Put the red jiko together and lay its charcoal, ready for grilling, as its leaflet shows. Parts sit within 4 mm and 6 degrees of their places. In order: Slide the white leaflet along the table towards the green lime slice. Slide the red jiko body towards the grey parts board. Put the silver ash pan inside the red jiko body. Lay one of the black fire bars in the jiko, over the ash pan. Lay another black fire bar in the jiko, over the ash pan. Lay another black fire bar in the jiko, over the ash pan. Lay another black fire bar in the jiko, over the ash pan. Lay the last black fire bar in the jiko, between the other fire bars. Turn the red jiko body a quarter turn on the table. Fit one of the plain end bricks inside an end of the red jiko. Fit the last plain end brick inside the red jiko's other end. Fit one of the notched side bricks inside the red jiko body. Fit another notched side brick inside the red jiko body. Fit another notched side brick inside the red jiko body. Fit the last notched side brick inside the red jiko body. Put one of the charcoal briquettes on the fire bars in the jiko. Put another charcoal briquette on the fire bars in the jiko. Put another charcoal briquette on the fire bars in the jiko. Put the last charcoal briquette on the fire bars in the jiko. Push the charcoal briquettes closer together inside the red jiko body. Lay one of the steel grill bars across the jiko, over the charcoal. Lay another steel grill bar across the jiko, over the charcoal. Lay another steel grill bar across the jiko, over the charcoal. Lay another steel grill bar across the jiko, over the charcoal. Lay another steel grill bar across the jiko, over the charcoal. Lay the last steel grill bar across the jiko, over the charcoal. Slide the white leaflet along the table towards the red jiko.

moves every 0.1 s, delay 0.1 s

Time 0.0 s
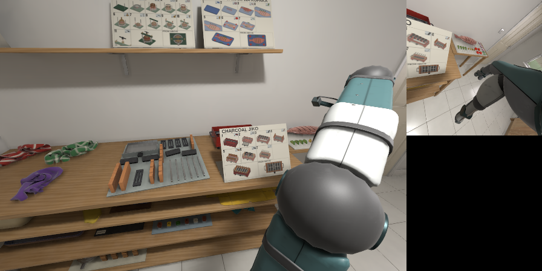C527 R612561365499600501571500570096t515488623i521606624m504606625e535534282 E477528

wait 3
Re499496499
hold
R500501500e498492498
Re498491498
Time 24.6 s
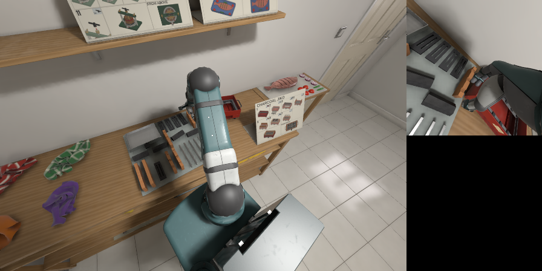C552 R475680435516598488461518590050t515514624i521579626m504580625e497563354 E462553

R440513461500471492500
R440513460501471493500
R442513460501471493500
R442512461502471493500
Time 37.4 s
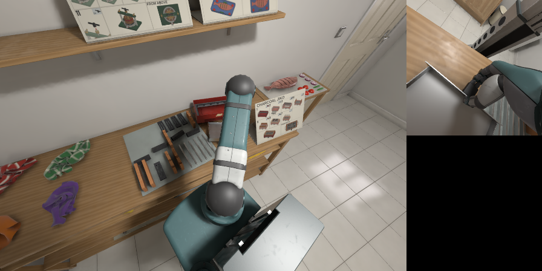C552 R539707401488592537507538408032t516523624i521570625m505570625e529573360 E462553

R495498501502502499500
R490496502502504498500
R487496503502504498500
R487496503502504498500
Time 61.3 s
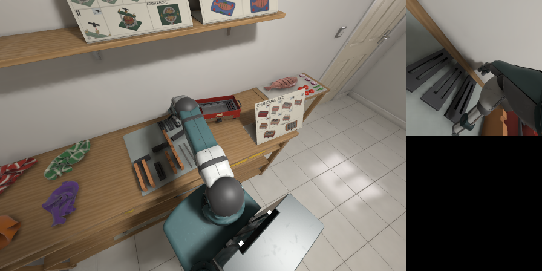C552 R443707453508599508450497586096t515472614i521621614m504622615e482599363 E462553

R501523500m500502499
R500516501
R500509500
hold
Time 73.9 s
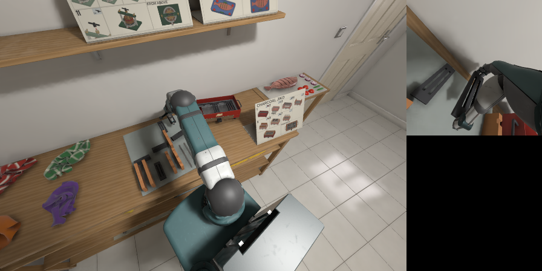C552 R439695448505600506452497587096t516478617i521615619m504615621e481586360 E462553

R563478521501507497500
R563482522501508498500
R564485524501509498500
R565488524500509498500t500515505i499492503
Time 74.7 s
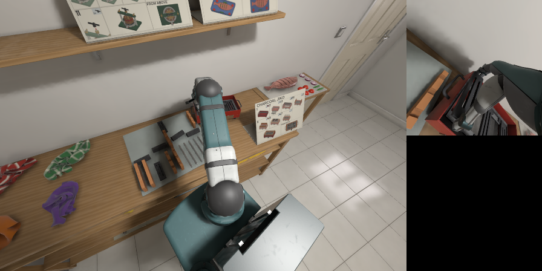C552 R490681466511599506472497596096t515477617i521614619m504614622e504580364 E462553

R549513518501506499500
R530526510
R512531504
R502522500
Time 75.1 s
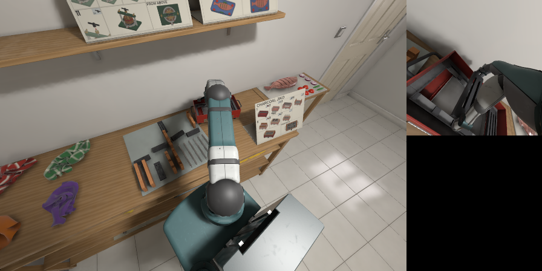C552 R509686473513599506480497598096t515477617i521614619m504614622e512588367 E462553

R500508499500500500500
hold
hold
R500507500501500500500
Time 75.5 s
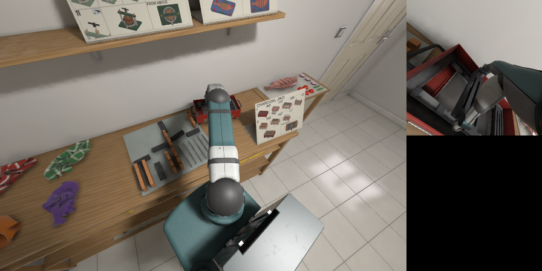C552 R509692473514599506480497598096t515477617i521614619m504614622e513592368 E462553

R499515499
R499516499
R499510500
R500504500
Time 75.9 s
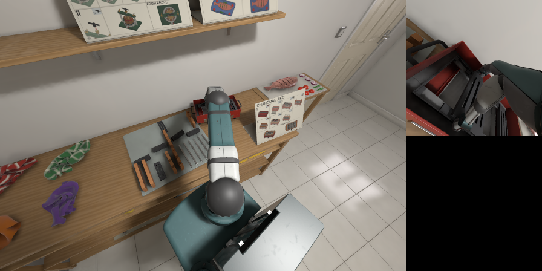C552 R509696473514599506480497598096t515477617i521614619m504614622e513595369 E462553

Ri500492503m500490502
R500499499
hold
R500500500t500512504i500494502m500493501
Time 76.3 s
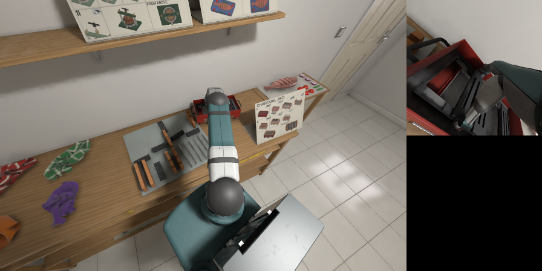C552 R509698473514599506480496598096t515477617i521614619m504614622e513596369 E462553

Rt500504502i500498501m500498501
Rt497499499i500501499m500501499
R500499499501499499500t501497498i500503498m500503498
Rt500495497i500505496m500505496
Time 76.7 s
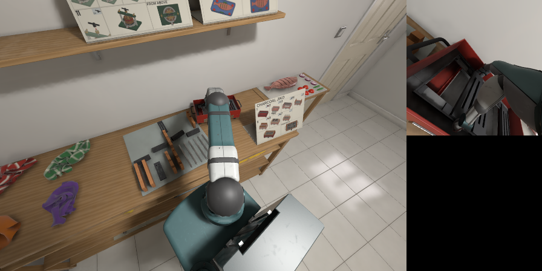C552 R509698473514599506480496598096t514476617i521615619m504615621e513597369 E462553

R500500500500500500500t498496498m500507495
Rt500498498i500503498
Rm500502498
R500498499
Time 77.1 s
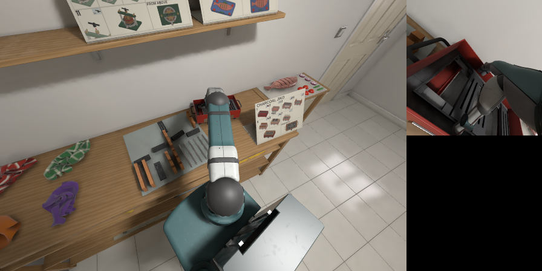C552 R509698473514599507480496598096t514472614i521620615m504622616e513596369 E462553

R500485499
R498470499
R488460492499497499500
R475462483498495499500
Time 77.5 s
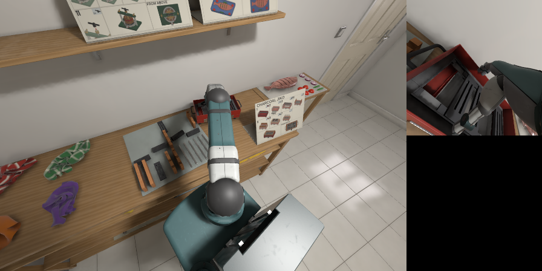C552 R509690473514599507479496598096t515473614i521621615m504622616e512592368 E462553

R460479473497491498500
R449498466495488497500
R443509462495487497500
R441510461495486497500
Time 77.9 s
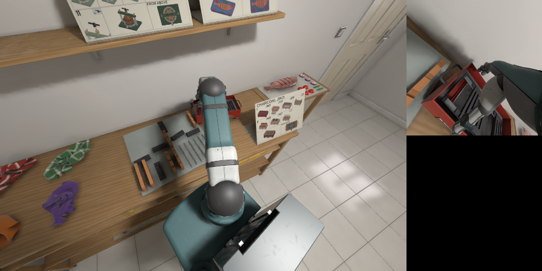C552 R492683461517599505466501594096t515473614i521621615m504622616e506578363 E462553

R441510461495486497500
R441510461495485497500
R441511461495485496500
R442511460495484496500
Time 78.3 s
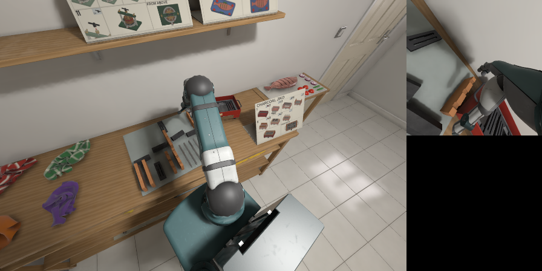C552 R469687445521598503448509585096t515473614i521621615m504622616e495573359 E462553

R444513458495484495500
R446516456494483494500
R448518454493482493500
R452518456494482493500
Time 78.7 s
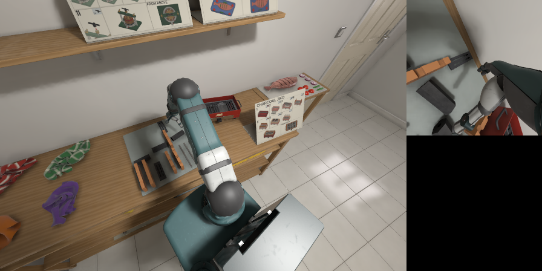C552 R447693428528596501430519569096t515473614i521621615m504622616e483573355 E462553

R460515462495484494500
R469512470496488495500
R481507483498493498500
R492503493499498499500
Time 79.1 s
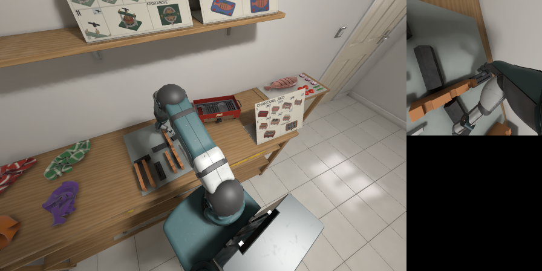C552 R433699414535594501420529552096t515473614i521621615m504622616e473576351 E462553

hold
hold
R500510500
R500520501
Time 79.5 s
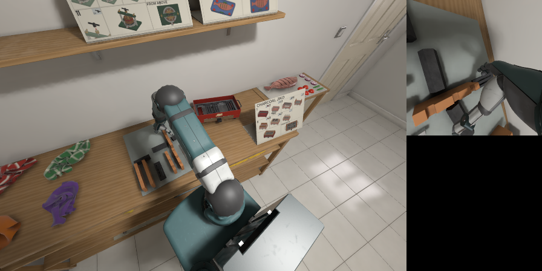C552 R432699413535594501419530551096t515473614i521621615m504622616e471576351 E462553

R500523501
R500518501
R500512500
R502507501
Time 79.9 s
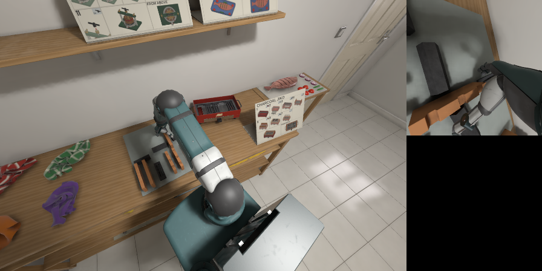C552 R432708414535594501419530551096t515473614i521621615m504622616e470582353 E462553

R509503505500502500500
R515500507500503500500
R511494504
R502488502
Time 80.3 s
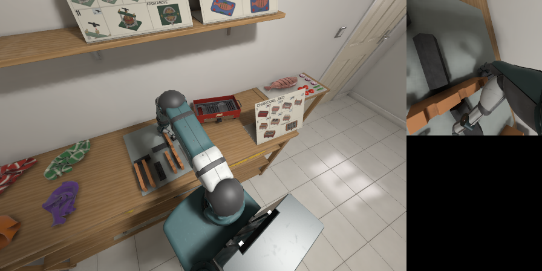C552 R436709415535594500421530553096t515473614i521621615m505622616e472584354 E462553

R491483509501502502500
R484484520502504504500
R476491537504507506500
R472500548505510508500
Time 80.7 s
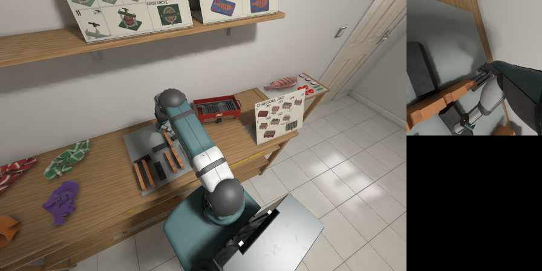C552 R431702421532595501422526557096t515473614i521621615m504622616e472582354 E462553

R473506549507513512500
R479509542508516514500
R489509525508516515500
R498508510507514515500
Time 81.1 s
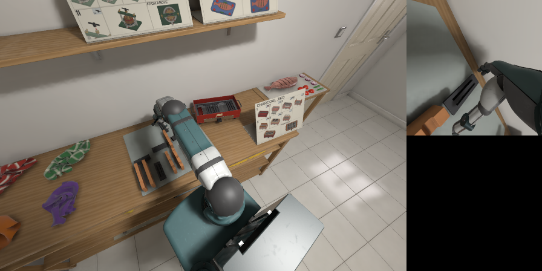C552 R421705439517599504432509573096t515473614i521621615m504622616e471597357 E462553

R501504501505508510500
hold
hold
R500501500500500500500
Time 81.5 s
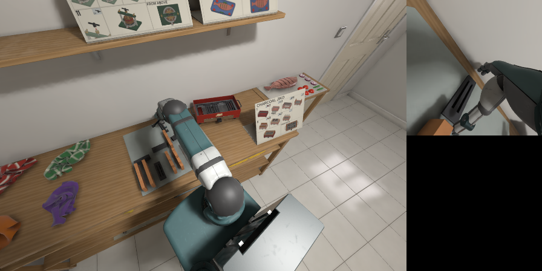C552 R421707441506599508439497579096t515473614i521621615m504622616e472597358 E462553

R499500501499500500500
R491495504493501498500
R484489505486502495500
R484484497481503492500
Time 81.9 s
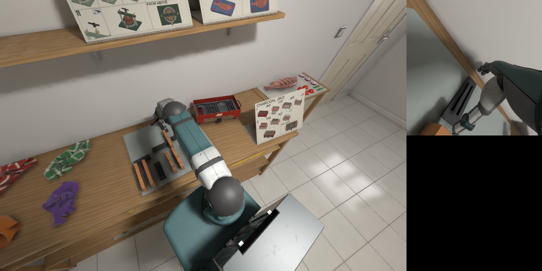C552 R418705441508600502440503580096t515473614i521621615m504622616e471599358 E462553

R490482483478504491500
R501483467480504491500
R511486458484504492500
R514489460488503494500
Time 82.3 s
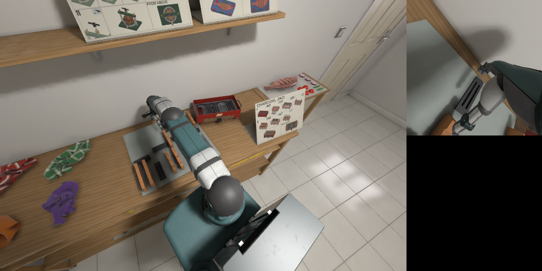C552 R417699432520595474446532578096t515473614i521621615m504622616e469606357 E462553

R511492468491502495500
R506496482
hold
R501500499499500499500
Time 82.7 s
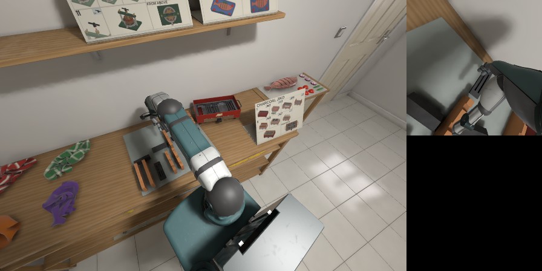C552 R420696421524590464450543575096t515473614i521621615m504622616e468593355 E462553

hold
hold
R500511500
R500520500
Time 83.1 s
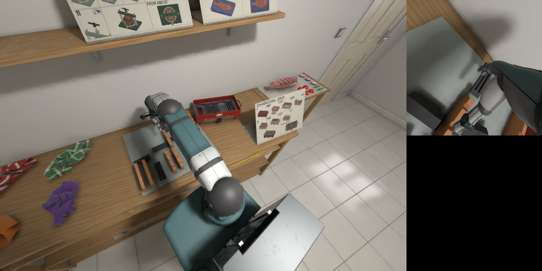C552 R420696421524590464450544575096t515473614i521621615m504622616e468594355 E462553

R500524500
R500518500
R501512499
R502507501
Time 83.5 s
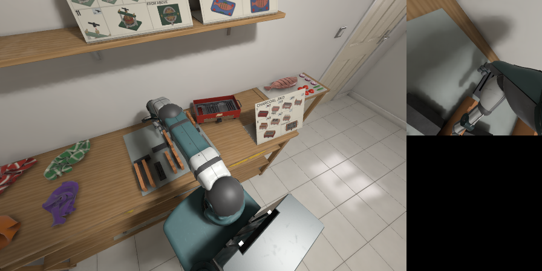C552 R421705420524590463451544575096t515473614i521621615m504622616e468600356 E462553

R507503505500502500500
R512500509500503500500
R509495506
R501490502
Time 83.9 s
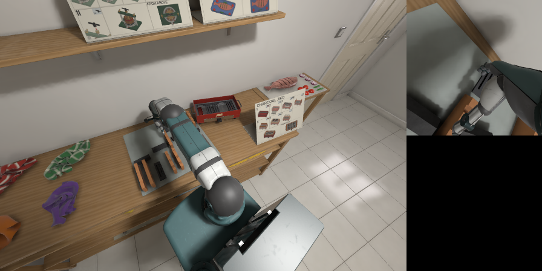C552 R424706423523590463452544576096t515473614i521621615m505622616e469602357 E462553

R493484505503499501500
R488483515505498503500
R485492531509498505500
R485504543513499507500
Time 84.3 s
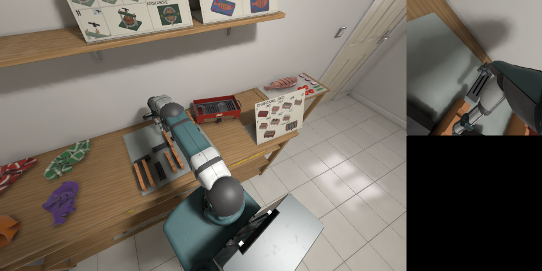C552 R420700427521592468450539577096t515473614i521621615m504622616e469599357 E462553

R492512540518499510500
R502514529522498511500
R513512512522498510500
R519511499519499508500
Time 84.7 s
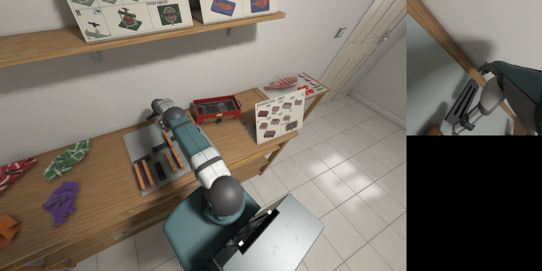C552 R418704442509599492445512583096t515473614i521621615m504622616e470606358 E462553

R514507495511500505500
hold
hold
hold
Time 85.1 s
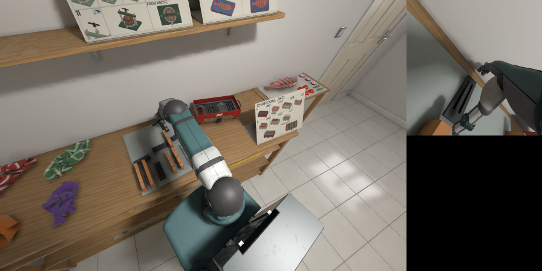C552 R422707441503600506444497583096t515473614i521621615m504622616e472597358 E462553

R500511498500501501500t500497498i500503498m500502498
R500521497499502502500
R500523498t500498499
R500517500
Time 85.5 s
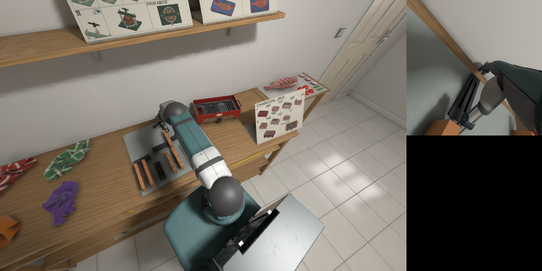C552 R422712441502600505446497584096t515470612i522623613m504624614e472601359 E462553

R500509500
hold
R500500500
hold
Rt500505503i500494505m500495504
hold
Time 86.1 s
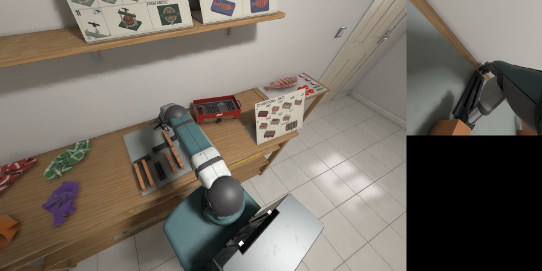C552 R422716441502600505446497584096t515470612i522624613m504624614e472605359 E462553

Ri500492505m500495504
Ri500491505m500495503
Rt500502501i500496501m500495503
Rt500503502i500498501m500495504
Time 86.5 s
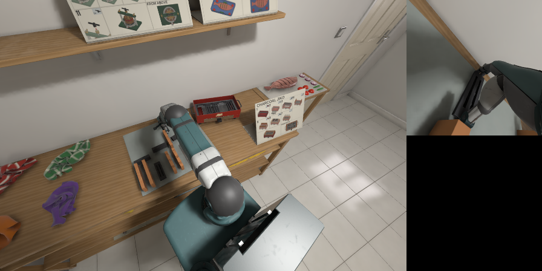C552 R422715441502600505446497584096t515474615i521616618m504618619e472605359 E462553

Rt500498498m500495503
Rm500494503
Rt500504502i500497501m500497500
Rt500511505i499493502m500495500
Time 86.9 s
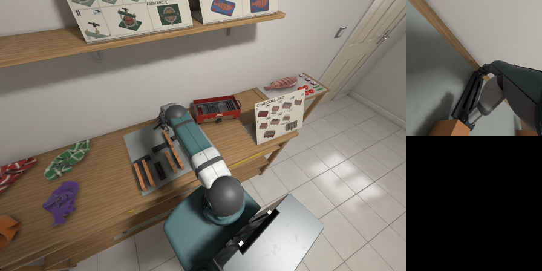C552 R422715441502600505446496584096t515473614i522615619m504615621e472604359 E462553

Rt500516507i499489504m500492501
Rt500516506i499488504m500491502
Ri500487504
hold
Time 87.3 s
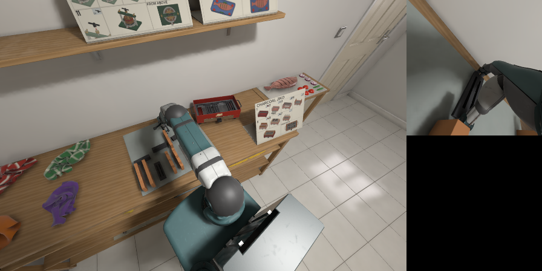C552 R422715441502600505446497584096t515477617i521614619m504614621e472604359 E462553

R500501500i500488504m500491502
R500500500
R500499500
R501496501t500514504
R507487503500501500500
R516476506501502500500
